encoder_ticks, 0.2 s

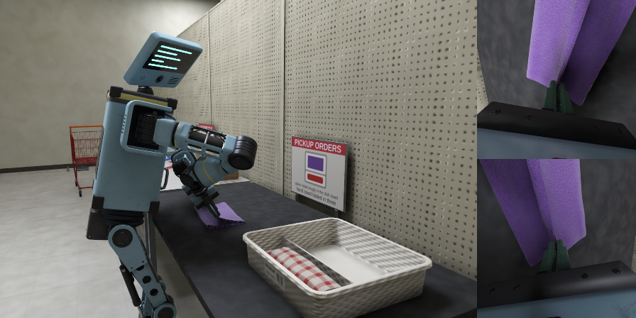R joints 89 27 -128 136 22 -89 39, 297 -132 854, 51 -2 -86, 85 -6 51, 5. L joints 80 30 -116 133 -160 89 21, 315 101 855, 52 -4 -85, -85 6 -52, 4. Torso joints 498. Base. Camera -161 -1481 1319, 38 91 -16, 92 -39 -1
3062,2358,586,3599,2296,1036,2495,5,2960,2385,728,3556,230,3060,2289,4,498,0,0,2048

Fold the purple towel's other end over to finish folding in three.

3014,2332,554,3592,2228,986,2531,26,3009,2312,599,3553,188,3070,2422,26,498,0,0,2048
